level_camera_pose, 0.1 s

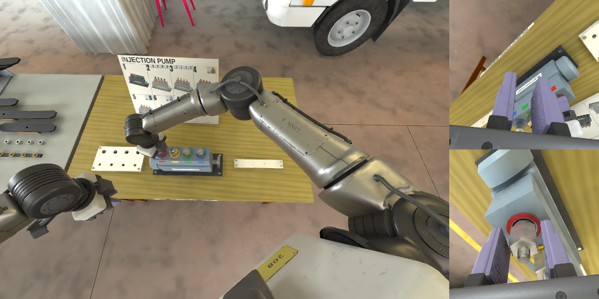R -261 608 242, -1 100 0, 36 0 93, 37. L -318 472 43, 0 100 0, -56 0 83, 20. Base. Camera 791, 0 93 38, 100 0 0
R435652311499600500536500593037 L420618261500600500444500583020 B500500500

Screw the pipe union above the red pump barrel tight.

R435652311499600500551500586002
